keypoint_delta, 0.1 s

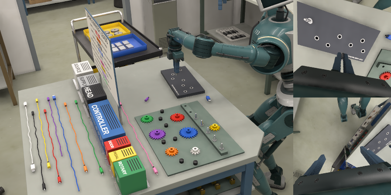R 381 634 1999, 0 100 0, -38 0 -92, 110. L 89 884 1709, 1 100 0, 31 -1 -95, 9. Base. Camera 986, -4 52 85, 100 8 0

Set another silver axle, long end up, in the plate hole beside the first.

R500500500 L493501551496500509501500493
